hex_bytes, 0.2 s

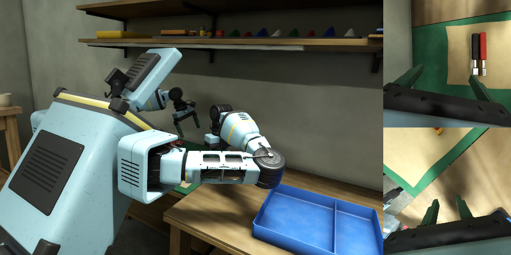R 126 403 941, 0 100 0, 88 0 48, 40. L 11 366 1264, 40 92 -4, -71 28 -65, 110. Base. Camera 513, 1 27 96, 100 -5 0

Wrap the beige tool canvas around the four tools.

800800800800800800A2A7698428996FE72F6F7000800800800
